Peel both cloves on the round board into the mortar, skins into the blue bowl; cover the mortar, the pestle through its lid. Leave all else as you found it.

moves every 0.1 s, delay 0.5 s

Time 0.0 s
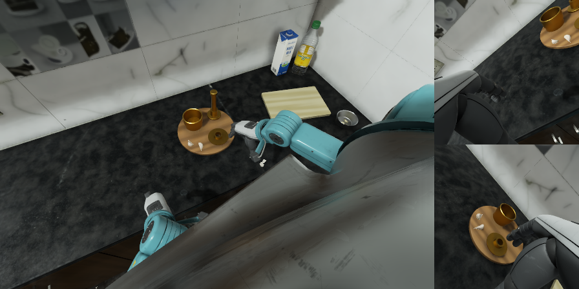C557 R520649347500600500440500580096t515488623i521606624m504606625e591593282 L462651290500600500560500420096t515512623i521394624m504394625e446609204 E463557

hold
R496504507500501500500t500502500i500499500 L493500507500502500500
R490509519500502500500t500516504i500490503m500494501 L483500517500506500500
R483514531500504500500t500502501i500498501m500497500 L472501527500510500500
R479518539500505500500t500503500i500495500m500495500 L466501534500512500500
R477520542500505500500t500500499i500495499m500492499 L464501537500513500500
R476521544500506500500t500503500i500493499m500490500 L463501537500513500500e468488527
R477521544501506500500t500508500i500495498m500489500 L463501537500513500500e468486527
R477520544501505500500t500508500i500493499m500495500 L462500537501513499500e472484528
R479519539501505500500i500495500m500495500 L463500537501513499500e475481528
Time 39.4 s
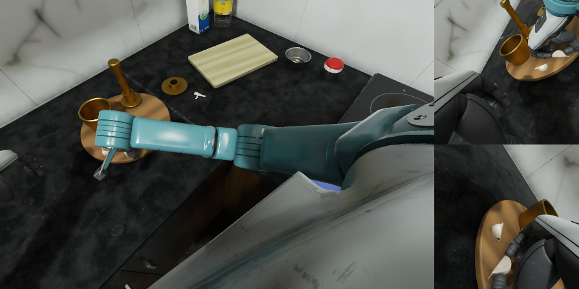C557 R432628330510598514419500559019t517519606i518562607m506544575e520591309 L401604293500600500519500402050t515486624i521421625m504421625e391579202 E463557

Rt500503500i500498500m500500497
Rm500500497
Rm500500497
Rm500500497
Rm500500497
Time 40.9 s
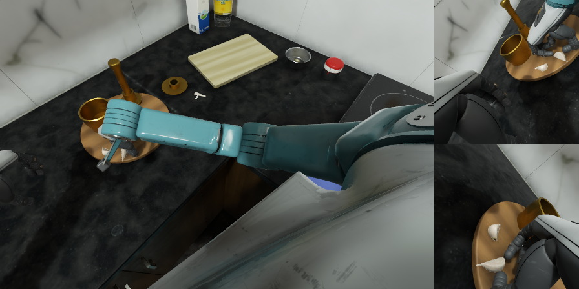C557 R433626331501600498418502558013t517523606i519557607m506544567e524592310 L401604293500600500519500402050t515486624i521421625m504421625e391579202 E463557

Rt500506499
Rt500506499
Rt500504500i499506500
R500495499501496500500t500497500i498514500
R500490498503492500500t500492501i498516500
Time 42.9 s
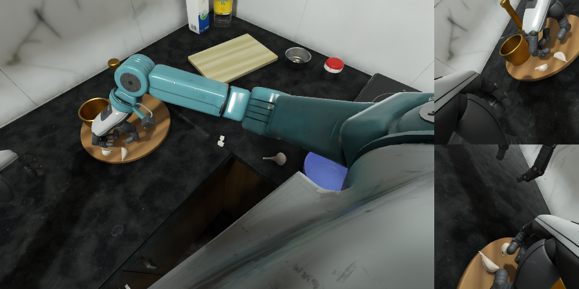C557 R433618329500600500404500473016t517525607i517568608m506544574e525581323 L401604293500600500519500402050t515486624i521421625m504421625e391579202 E463557

R500505498
R500506498500499499500
R499506498
R499505498
R500505498
R500506499
R500506499
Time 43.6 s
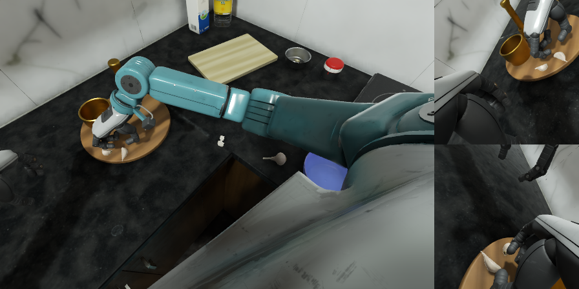C557 R433620328500600500404500472016t517525607i517568608m506544574e525581323 L401604293500600500519500402050t515486624i521421625m504421625e390579202 E463557

R500506499
R500506499
R500506499
R500506500
R500506500
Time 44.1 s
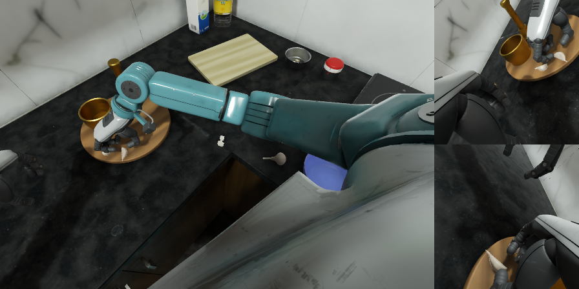C557 R433623327500600500404500472016t517525607i517568608m506544574e524582322 L401604293500600500519500402050t515486624i521421625m504421625e390579202 E463557

R499506500
R499506500
R500506500
R501506500
R500500500
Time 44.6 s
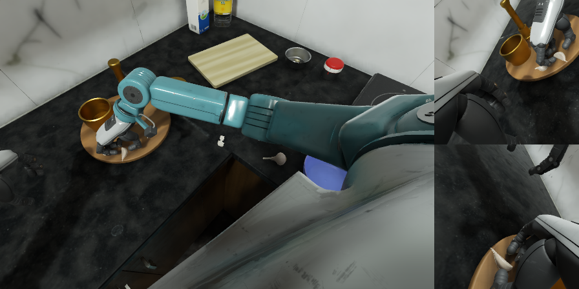C557 R433626327501600500404501472016t517525607i517568608m506544574e525583321 L401604293500600500519500402050t515486624i521421625m504421625e390579202 E463557

R501499500
hold
hold
hold
hold
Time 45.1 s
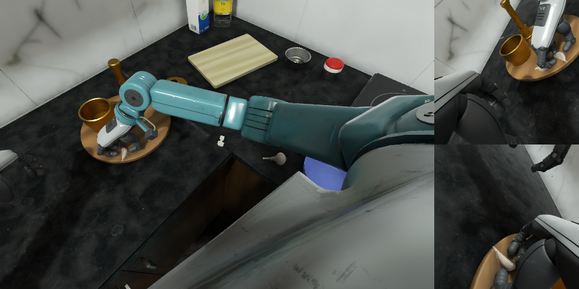C557 R433628327500600500404500472016t517525606i517568607m506544574e524584320 L401604293500600500519500402050t515486624i521421625m504421625e390579202 E463557

Rt501503500i501497500
Rt501505500i501495500
hold
Ri500495500
Rt500502500i500495500
Rt500502500i500495500
Rt500503500i501495500
Rt500503500i500499500
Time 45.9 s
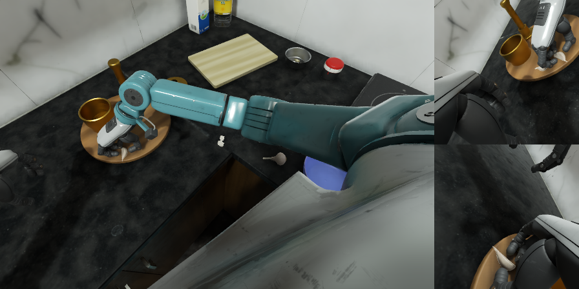C557 R433628327500600500404500472011t517528607i518565608m506544574e524583320 L401604293500600500519500402050t515486624i521421625m504421625e390579202 E463557

Rt500500499i500499499
R500501500t500500499i500498499m500500497
Rt500501499i500497499
R500501500m500500497
R501502500m500500497
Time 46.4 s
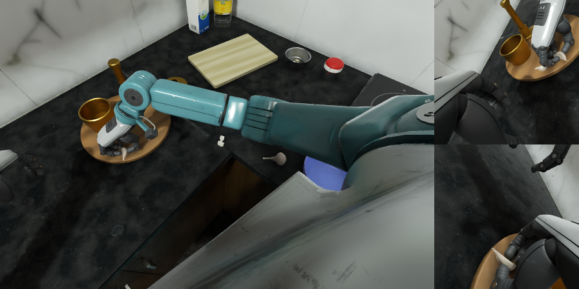C557 R433627327500600500404500472005t518532607i518559608m506544574e524583320 L401604293500600500519500402050t515486624i521421625m504421625e390579202 E463557

Rm500500497
hold
hold
R501501500
hold
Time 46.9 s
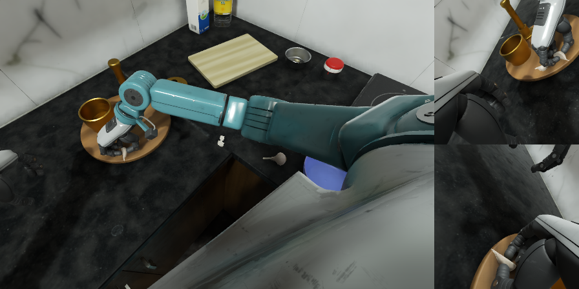C557 R433628327500600500404500472004t518532606i518559608m507544571e524583320 L401604293500600500519500402050t515486624i521421625m504421625e390579202 E463557

hold
R501498503500499500500
R503495507500497500500
R505495515500495500500
R507497521500492500500i501497498
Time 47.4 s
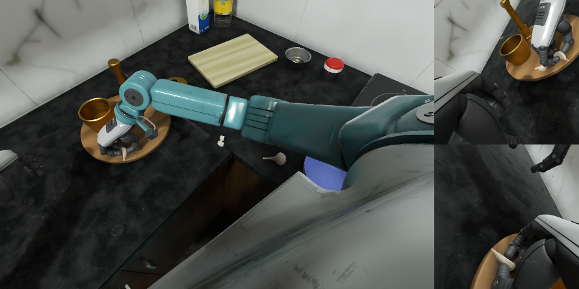C557 R433627327500600500404500472004t518533606i518559608m507544569e525584320 L401604293500600500519500402050t515486624i521421625m504421625e390579202 E463557

R509499525500491500500
R509500524500491500500
R507503517501494500500
R503504509501497500500
R502504504
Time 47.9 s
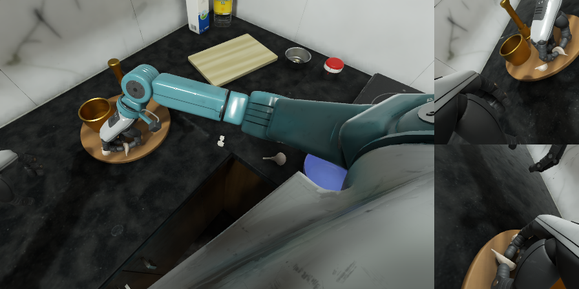C557 R435626332500600500406500465004t518533606i518559608m507544569e524581323 L401604293500600500519500402050t515486624i521421625m504421625e390579202 E463557

hold
R500501500500500500500
hold
hold
hold
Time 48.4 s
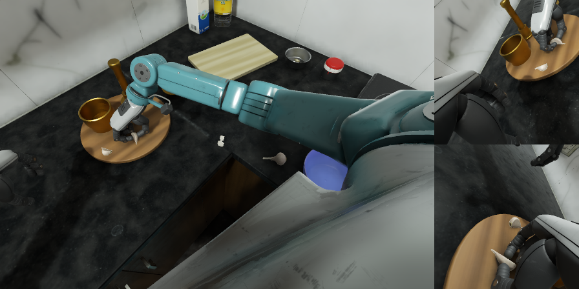C557 R438627340500600501410500457004t518533606i519559608m507544569e523578325 L401604293500600500519500402050t515486624i521421625m504421625e390579202 E463557

hold
Ri500499500
Rt500499500i500501500
Rt500498500i500502500
Rt500497500i500502500
Rt500497500i500503500
Rt499495501i499508500m500500501
Rt500497500m500500503
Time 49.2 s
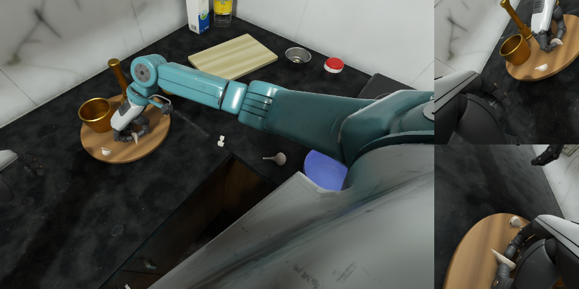C557 R438627340500600501410500456004t518533606i519559608m507544569e523578325 L401604293500600500519500402050t515486624i521421625m504421625e390579202 E463557

Rt500498500m500500504
Ri499503500m500500504
R500499500t500497500i499504499
R500493500500503500500t499492501i498510499
R500487500500507500500t499497500i499503500
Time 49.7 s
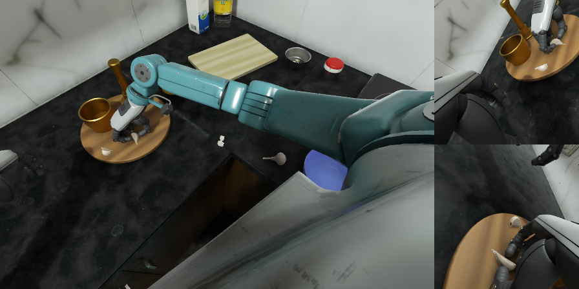C557 R438628340500600501410500456013t517527606i518566608m507544570e523578325 L401604293500600500519500402050t515486624i521421625m504421625e390579202 E463557

R501488500501513500500t499495500i499504500
R501492500502519500500
R501494500502526500500t500495500i500503500
R501494500502531500500i500502500
R501495500503533500500
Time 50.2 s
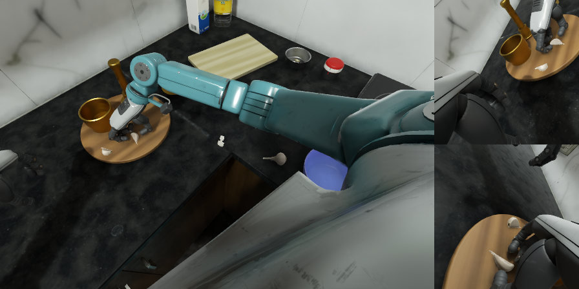C557 R438625340500600501408500461023t517521607i516575607m507544574e524578325 L401604293500600500519500402050t515486624i521421625m504421625e391579202 E463557

R502495500503534499500
R501495500503535499500
R501495501503535500500
R501496501503535500500
R501495501503534500500
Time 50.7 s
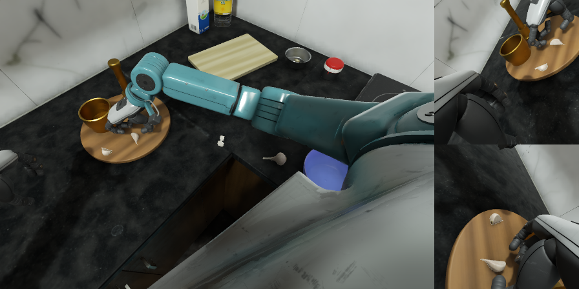C557 R439621340502600504400502506029t517517607i516577607m507544574e531583323 L401604293500600500519500402050t515486624i521421625m504421625e390579202 E463557

R501496500503531500500
R501497500503526500500
R501498500502515499500
hold
R500500501500501500500
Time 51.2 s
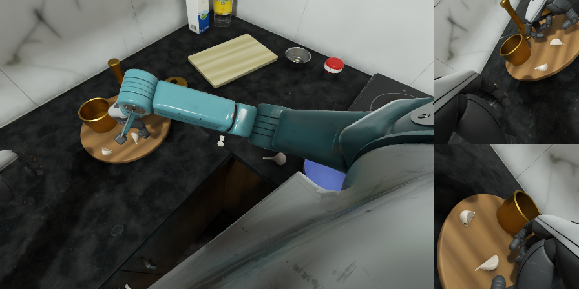C557 R440619341506600506423501563029t517516607i516578607m507544574e526588317 L401604293500600500519500402050t515486624i521421625m504421625e390579202 E463557

hold
hold
R499501499500498500500
R498503499500496499500
R497505499501495499500
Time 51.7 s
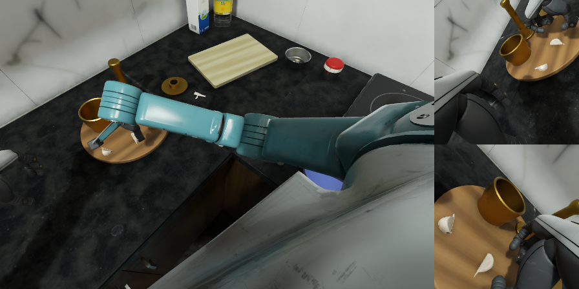C557 R441618341509599506440500580029t517516607i516578607m507544574e522589313 L401604293500600500519500402050t515486624i521421625m504421625e390579202 E463557

R497505499501495499500
R498505499501494499500
R498506499501495499500
R498506499500496499500
R498506499500497500500
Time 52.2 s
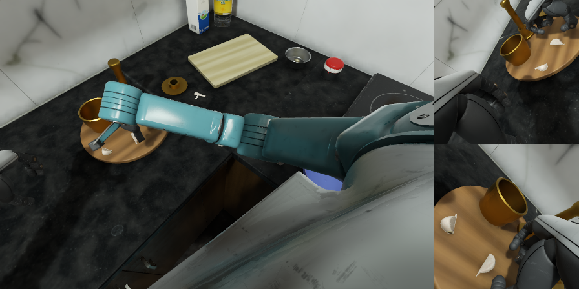C557 R440619340509599507437500578029t517516607i516578607m507544574e522589313 L401604293500600500519500402050t515486624i521421625m504421625e390579202 E463557

R499505500500498500500
R500506500500498500500
R499506500500498499500
R499507499501498499500
R499506499501498500500
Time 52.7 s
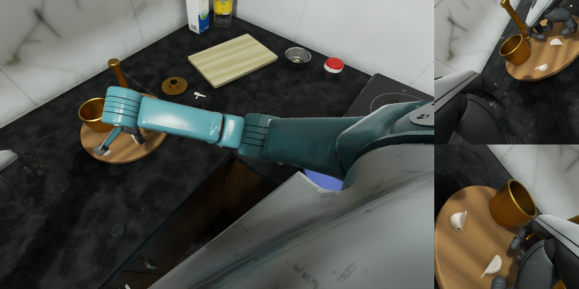C557 R439622340510599509431500573029t517516607i516578607m507544574e522589313 L401604293500600500519500402050t515486624i521421625m504421625e391579202 E463557

R500506499
R500506500
R500506500
R500506500
R500506500
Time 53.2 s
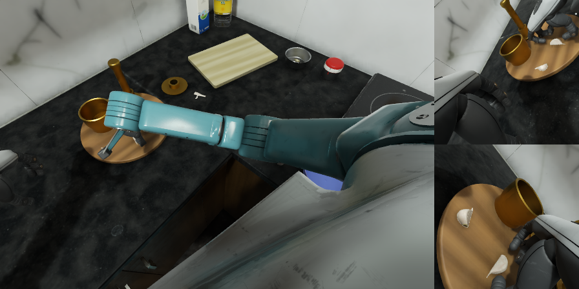C557 R438625340510599510429500570029t517516607i516578607m507544574e523589313 L401604293500600500519500402050t515486624i521421625m504421625e391579202 E463557

R500505500
R500500500
hold
hold
hold
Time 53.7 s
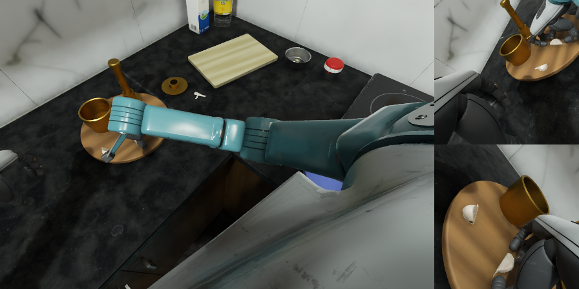C557 R438628340510599510428500570029t517516607i516577607m507544574e523590312 L401604293500600500519500402050t515486624i521421625m504421625e390579202 E463557

Ri500501501
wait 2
R501501500i499501501
R501501499
hold
R501501500t500503500i500497500
Rt500505500i500496500
hold
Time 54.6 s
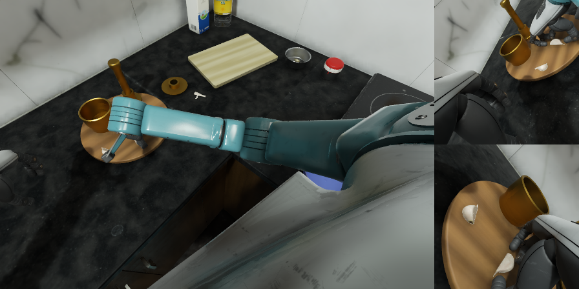C557 R438628340510599510428500570029t516516607i516577607m507544574e523590312 L401604293500600500519500402050t515486624i521421625m504421625e390579202 E463557

Rt501504500i501495500
Ri501495500
Ri500495500
Rt500501500i500495500
R500500500i501495500
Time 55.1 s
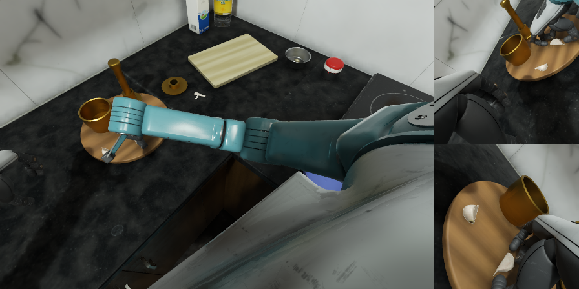C557 R438628340509599510428500570026t516519607i516576608m507544574e524590312 L401604293500600500519500402050t515486624i521421625m504421625e391579202 E463557

Rt500503499i501495500
Rt500504499i500500501
Rt500501499i500499499
Rt500501499i500498499m500500498
Rt500502500i501496499m500500497
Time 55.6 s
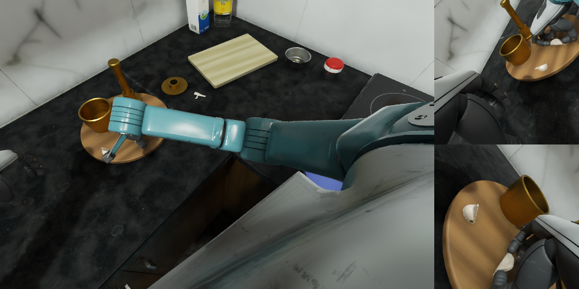C557 R438628340510599510428500570019t517523607i517569607m507544574e524590312 L401604293500600500519500402050t515486624i521421625m504421625e390579202 E463557

Rm500500497
Ri500497499m500500497
Ri500497499
Rm500500498
Rt500502499
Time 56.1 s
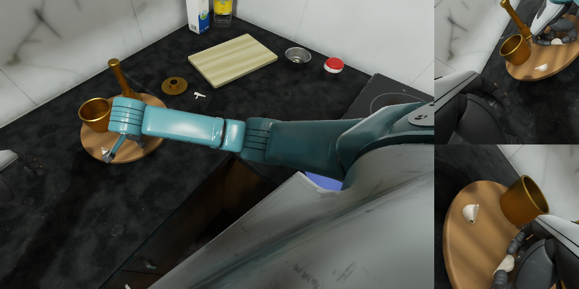C557 R438628339510599510428500570017t517524606i517567608m507544573e524590312 L401604293500600500519500402050t515486624i521421625m504421625e391579202 E463557

hold
hold
hold
hold
Rt499502499
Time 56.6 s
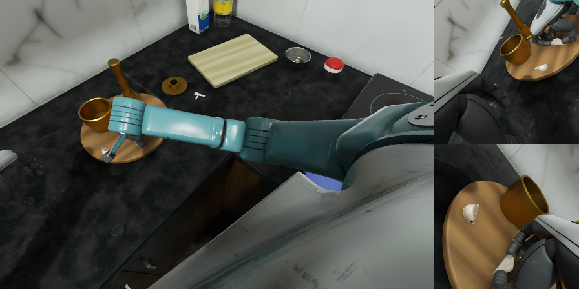C557 R438628340510599510428500570017t517524607i517567608m507544569e524590312 L401604293500600500519500402050t515486624i521421625m504421625e390579202 E463557

hold
hold
hold
hold
hold
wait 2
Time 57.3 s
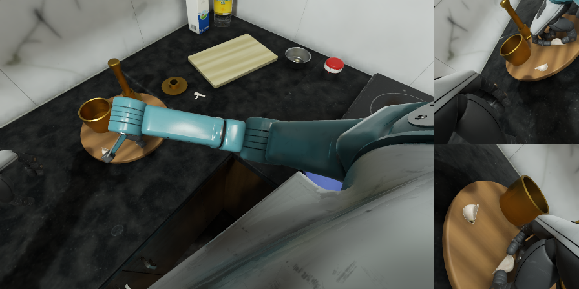C557 R438628340510599510428500570017t517524607i517567608m507544568e524590312 L401604293500600500519500402050t515486624i521421625m504421625e390579202 E463557

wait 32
R501496500494499504500
R501492500488498508500
R502492502481496514500
R502494501476495518500
R502496502473495520500
R501497502472494520500
R501499502472494520500
R501500501472495521500
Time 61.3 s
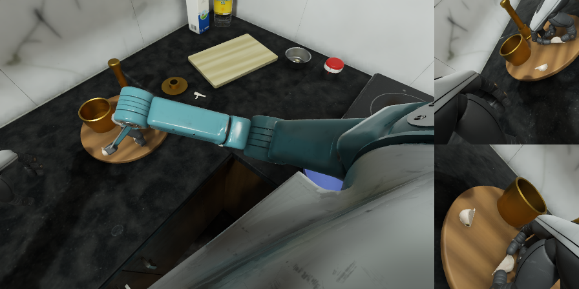C557 R438625339502600499427502568017t517524607i517567608m507544568e526591313 L401604293500600500519500402050t515486624i521421625m504421625e390579202 E463557

R501500500472495521500
R500500500473495520500
R500500500476496518500
R500501500479496515500
R500504499484497512500
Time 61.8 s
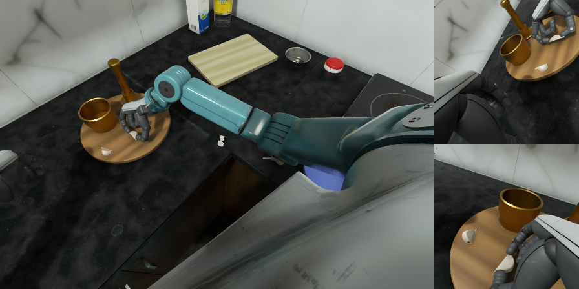C557 R438623338468579448418505557017t517524607i517567608m507544568e536592314 L401604293500600500519500402050t515486624i521421625m504421625e390579202 E463557

R499506499489498509500
R499505499494499505500
hold
R500500500t499501499
hold
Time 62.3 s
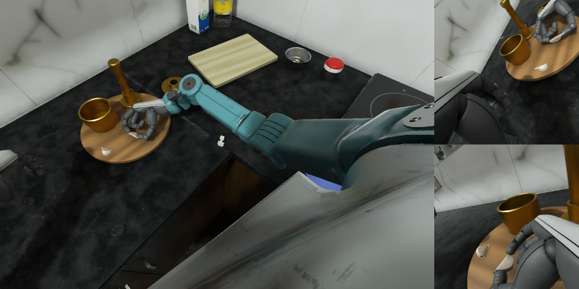C557 R438623337455540420413501550017t517524607i517567608m507544568e528591313 L401604293500600500519500402050t515486624i521421625m504421625e390579202 E463557

hold
hold
hold
hold
hold
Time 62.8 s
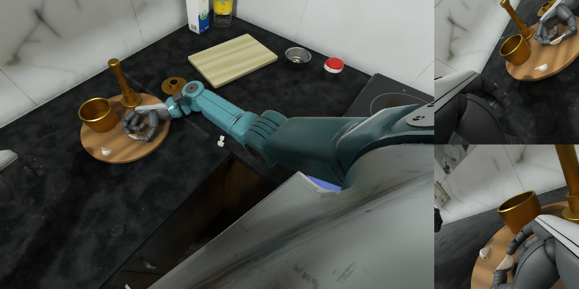C557 R437623337454534418413500549017t517524607i517567608m507544568e526590314 L401604293500600500519500402050t515486624i521421625m504421625e390579202 E463557

hold
R500502500498499501500
R500502500496499502500
R500501500496500502500
hold
Ri500499500
Rt500499500i500501500
Rt500498500
Rt500497500i500503500
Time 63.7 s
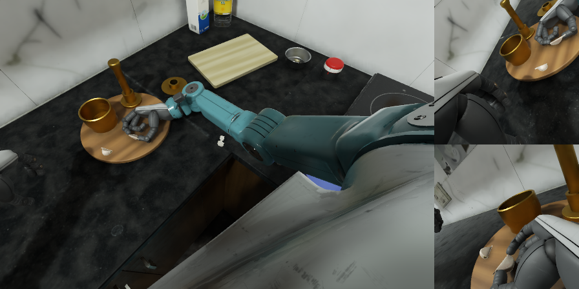C557 R437624337454531417413500548017t517524607i517567608m507544568e524589314 L401604293500600500519500402050t515486624i521421625m504421625e390579202 E463557

Rt500497500i500503500
Rt499495500i499507500m500500501
Rt499495500i499507500m500500502
Rm500500503
Rm500500504
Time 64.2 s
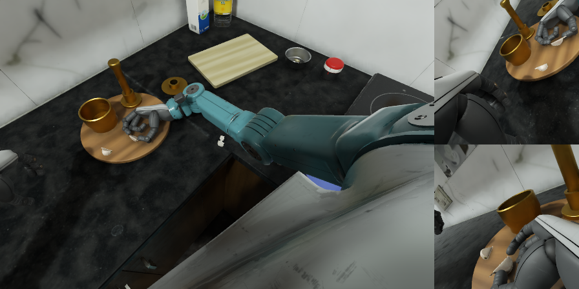C557 R437624337453529417413500549018t517523607i517568608m507544568e524589314 L401604293500600500519500402050t515486624i521421625m504421625e391579202 E463557

Rm500500504
Rm499500505
R500500501m499500504
R503499506
R506496511501499499500m500500499
